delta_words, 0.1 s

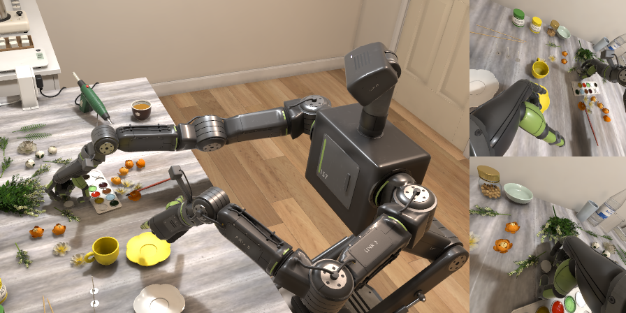R -403 978 1071, 0 98 -19, -100 0 3, 28, tips 16 17 107, 16 76 107, 6 44 74, -10 40 66, -21 39 59. L -127 875 935, -18 54 83, 76 -45 46, 70, tips 15 12 123, 15 -102 125, 6 -44 75, -10 -40 66, -21 -39 60. Camera 990, 4 59 81, 100 -7 0

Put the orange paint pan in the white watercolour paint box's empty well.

R left 1 down 6 tipaway 0t500500500i500500500m500500500r501500501l500500500 Lt500499500i500497499m500500500r500500500l500500501
